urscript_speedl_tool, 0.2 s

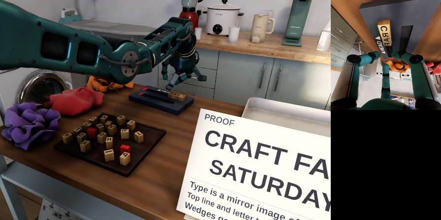R 25 324 833, -35 83 43, -91 -19 -38, 32, tips 0 -25 152, 22 13 153, -21 12 152. Base. Camera 406, 1 47 88, 100 -2 0

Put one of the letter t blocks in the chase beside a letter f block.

speedl(in_tool([-0.048, 0.014, -0.078, 0.00, 0.00, 0.00]), a=5)
rq_move(199)
set_thumb([0.000, 0.000, 0.000])
set_index([0.000, 0.000, 0.000])
set_middle([0.000, 0.000, 0.000])
set_base([0.000, 0.000, 0.00])
